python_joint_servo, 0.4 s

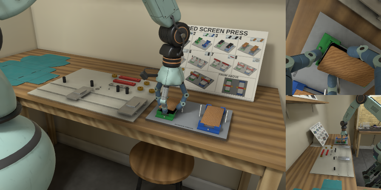R joints 33 40 101 6 33 -39, 407 -282 45, -1 0 -100, 100 2 -1, 54, tips 0 -31 146, 33 16 146, -32 16 146. Torso joints 289. Base. Camera -289 -496 424, 83 37 -42, 42 -91 3
arm.servo_j([0.575, 0.706, 1.765, 0.100, 0.581, -0.674])
arm.gripper.move(0.054)
arm.move_thumb(0.000, -0.031, 0.146)
arm.move_index(0.033, 0.016, 0.146)
arm.move_middle(-0.032, 0.016, 0.146)
torso.move(0.289)
base.move(0.000, 0.000, 0.000)

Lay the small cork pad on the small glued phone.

arm.servo_j([0.572, 0.730, 1.763, 0.098, 0.557, -0.670])
arm.gripper.move(0.039)
arm.move_thumb(0.000, -0.032, 0.146)
arm.move_index(0.026, 0.015, 0.145)
arm.move_middle(-0.025, 0.014, 0.145)
